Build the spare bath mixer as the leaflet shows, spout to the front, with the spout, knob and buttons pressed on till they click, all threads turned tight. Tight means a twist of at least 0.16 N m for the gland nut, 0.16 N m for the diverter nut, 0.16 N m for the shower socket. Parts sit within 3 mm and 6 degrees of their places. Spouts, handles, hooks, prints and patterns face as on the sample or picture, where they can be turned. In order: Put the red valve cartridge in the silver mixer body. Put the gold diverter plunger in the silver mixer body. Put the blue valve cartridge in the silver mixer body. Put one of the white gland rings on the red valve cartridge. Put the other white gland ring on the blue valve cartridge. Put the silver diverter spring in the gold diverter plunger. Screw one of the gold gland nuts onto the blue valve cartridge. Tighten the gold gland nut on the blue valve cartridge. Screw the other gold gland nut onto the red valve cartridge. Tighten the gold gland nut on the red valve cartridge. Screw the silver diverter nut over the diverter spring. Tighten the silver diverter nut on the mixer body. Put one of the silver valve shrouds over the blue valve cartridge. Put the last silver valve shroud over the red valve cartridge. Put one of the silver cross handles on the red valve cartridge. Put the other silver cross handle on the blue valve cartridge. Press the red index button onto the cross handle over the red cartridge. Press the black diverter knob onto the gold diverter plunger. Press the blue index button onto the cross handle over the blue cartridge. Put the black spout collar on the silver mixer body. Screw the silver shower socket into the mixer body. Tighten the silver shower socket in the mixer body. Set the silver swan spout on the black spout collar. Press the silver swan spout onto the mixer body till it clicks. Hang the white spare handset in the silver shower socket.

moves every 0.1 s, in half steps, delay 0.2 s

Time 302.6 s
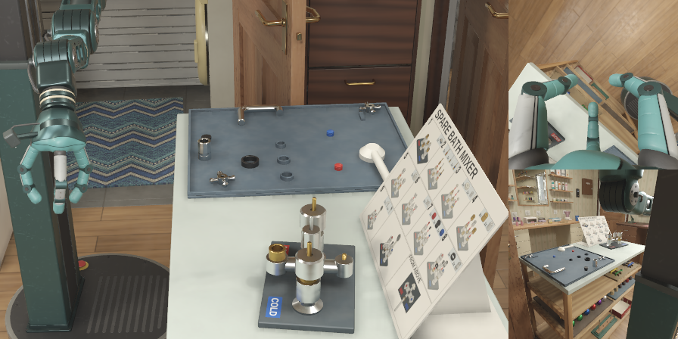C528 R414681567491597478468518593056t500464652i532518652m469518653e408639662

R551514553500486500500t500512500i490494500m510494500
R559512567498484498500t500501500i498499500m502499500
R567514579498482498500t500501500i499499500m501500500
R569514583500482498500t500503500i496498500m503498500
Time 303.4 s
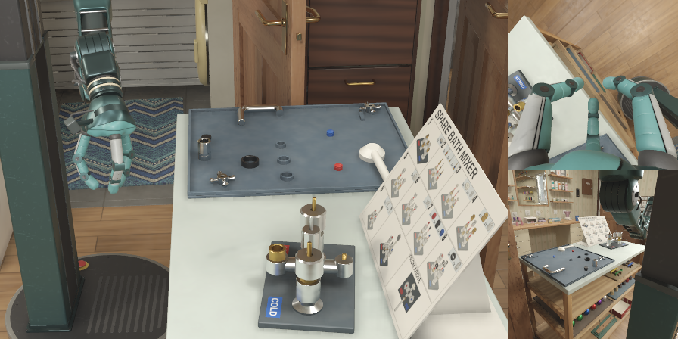C528 R437686593497597474449521584031t500476652i521512652m480512652e419675676

R569514585500480498500t500499500i501500500m499500500
R569514585498480498500t500503499i496498498m504498498
R567514583498482498500t500499501i501501501m498501501
R567514585500482500500
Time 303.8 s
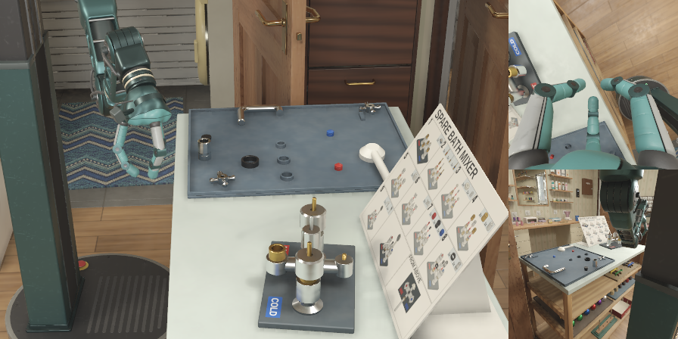C528 R452689611502596473438523576029t500476652i520511652m481511652e425686685

R567514585500482500500t500499501
R569514583500480498500
R569514583500480498500
R567514583500482498500
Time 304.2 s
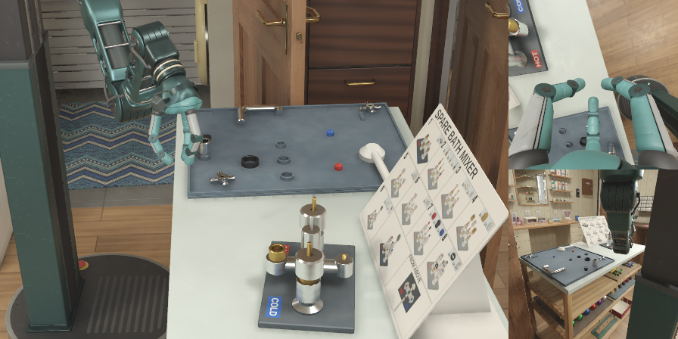C528 R467692629506596472429524566030t500476653i520512652m480511652e431693696

R567514585498482498500
R567512585498480498500
R567512585500480498500
R567514585500482500500
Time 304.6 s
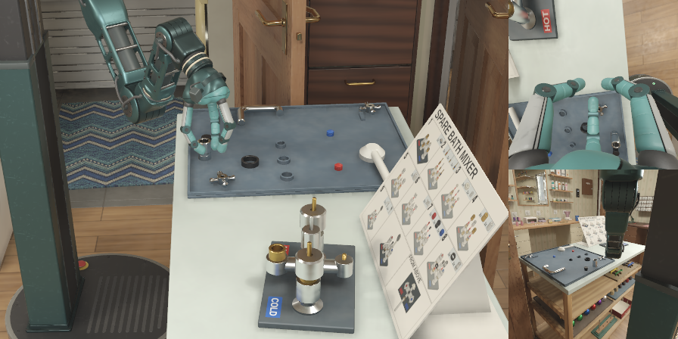C528 R480695645511595472421526556030t500477653i520512652m480512652e435697704

R567514585498482500500
R565512585498480498500
R567512585500480498500
R567512585500480498500
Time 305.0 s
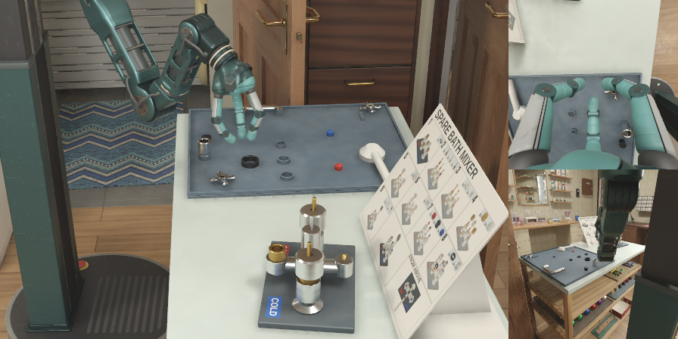C528 R496698666516595472414527543030t500477653i520512652m480512652e441700716

R567514585498480498500
R565514585498480498500
R565512585498480498500
R565512583500482498500
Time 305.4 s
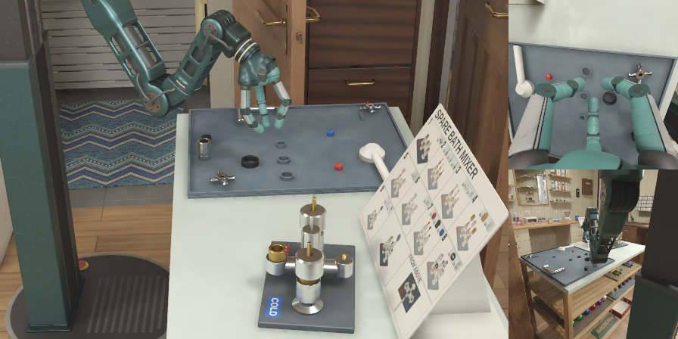C528 R511701684521594474409528529030t500477653i520512652m480512652e445701726

R567510585500482498500
R567512585498480498500
R565512585498480498500
R565512585498480498500
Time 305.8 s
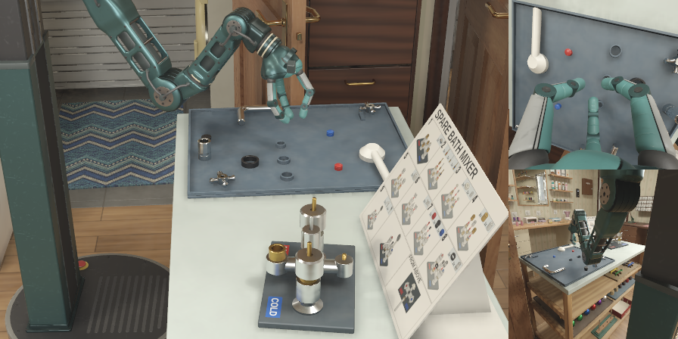C528 R525703703525594476406529516030t500477653i520512652m480512652e449700734

R565512585498480498500
R565512585498480498500
R567512585500480498500
R565512585500480498500
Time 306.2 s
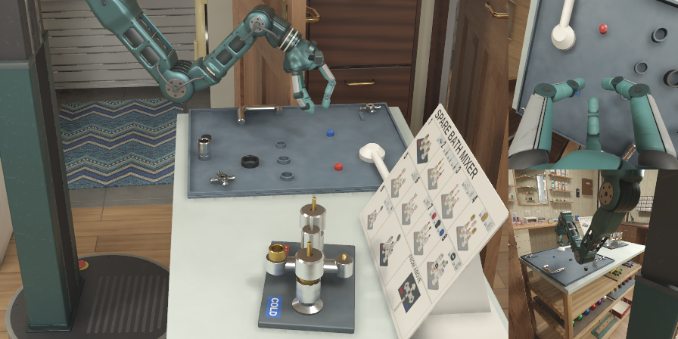C528 R540706721529593478405530501030t500477653i520512652m480512652e455697741

R565512585498480498500
R566512587498478496500
R565512585498478496500
R565514585498478498500
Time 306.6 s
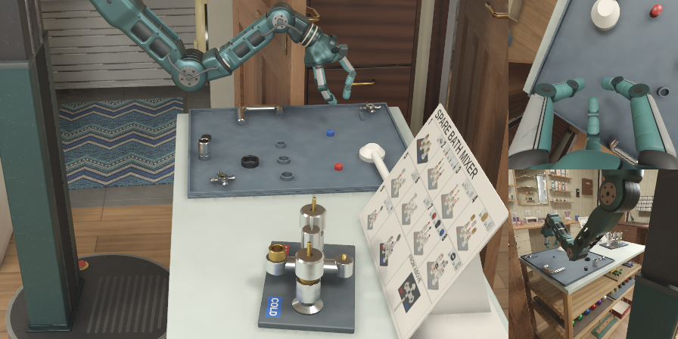C528 R554709740532593481406530486030t500477653i520512652m480512652e462692748

R565514585498476498500
R563516583498474498500
R553516569498474498500
R541518553498474498500
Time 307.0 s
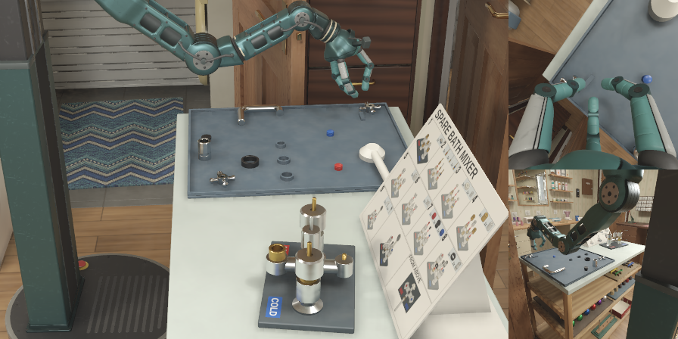C528 R568712759536592485410531470030t500477653i520512652m480512652e470682755

R524520528498480496500
R508522510500488498500
R502518500
R500510498
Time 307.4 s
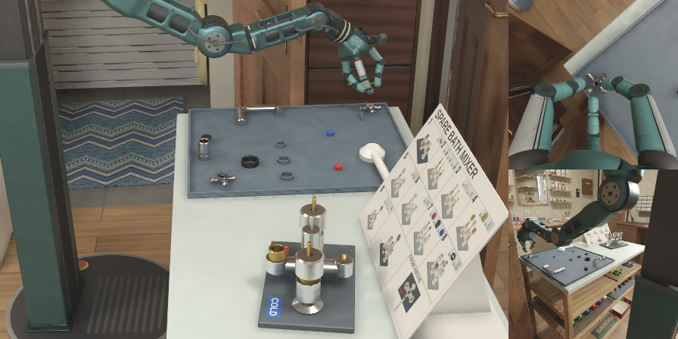C528 R576716769539591489416531455030t500477653i520512652m480512652e473676757

R500504498
hold
R500500500
hold
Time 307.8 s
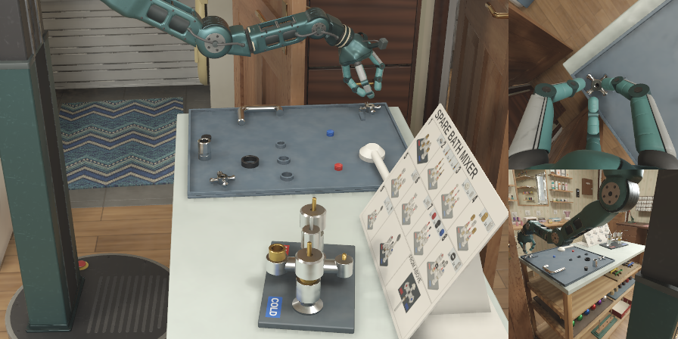C528 R576718769539591490417531454030t500477653i520512652m480512652e473676757

hold
Rt500505501i499499502m501500502
Rt500526499i497498504m503498504
Rt500545491i496498507m502499508
Rt500549483i496497507m504497507
hold
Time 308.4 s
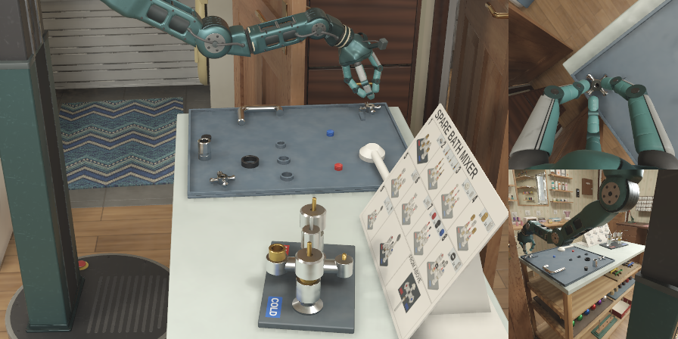C528 R576718769539591490417531454019t500492654i520511656m481511656e473676757

hold
Rm503498500
Rt500498502i497498497m504498497
Rt500488508i495497487m505497486
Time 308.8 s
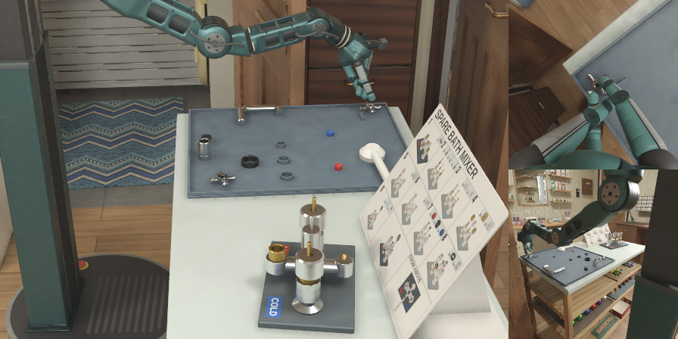C528 R576718769539591490417531454030t500533637i516509662m484509662e473676757

Rt500474515i497498468m503498468
Rt500470515i504502457m495503459
Rt500481507i509505466m491505467
Rt500477510
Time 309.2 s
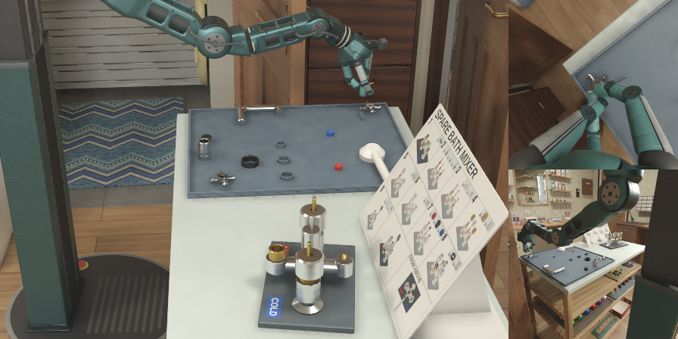C528 R576718769539591490417531454011t500522645i509505641m491505640e473676757

Ri503502494m497502494
Rt500495501i501501497m498501497
R500502500
R500512498i500500498
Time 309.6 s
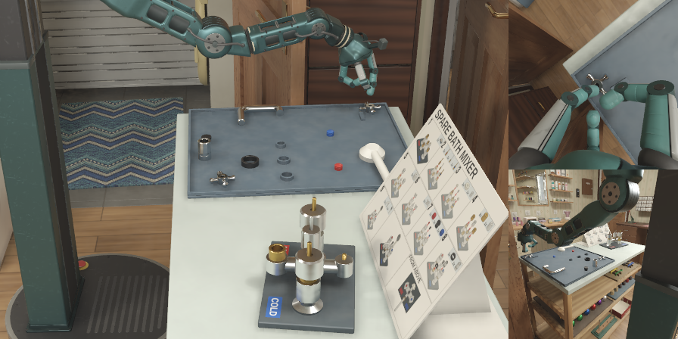C528 R576718769539591490417531454010t500501652i517510615m483510615e473676757

R500526498m500500499
R500532498
R500528498
R500522500
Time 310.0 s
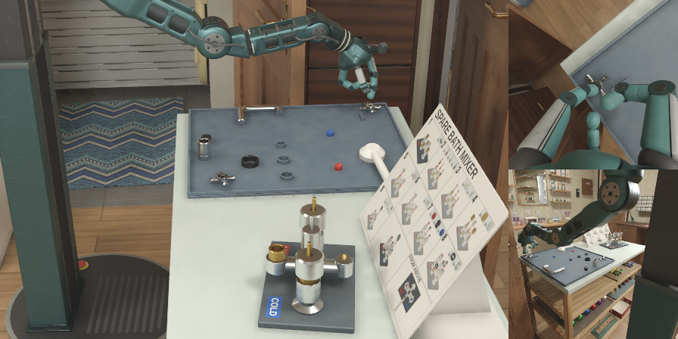C528 R576723768539591490417531454010t500500652i517510613m483510613e473677757

R500516500
R510508492
R520506482
R522506472
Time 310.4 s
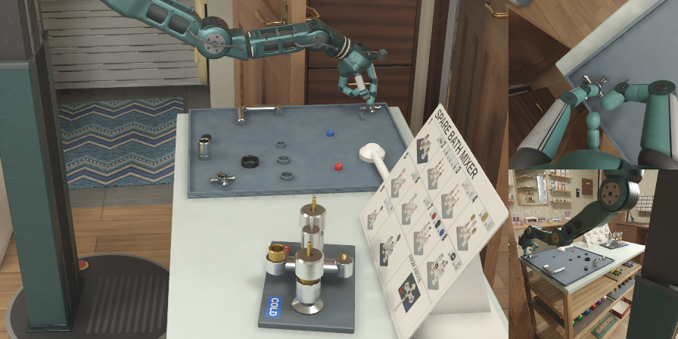C528 R577726768540591490417531454011t500502651i517510613m483510613e474675756

R515510464t500497502
R509510458
R503510456
R501510454
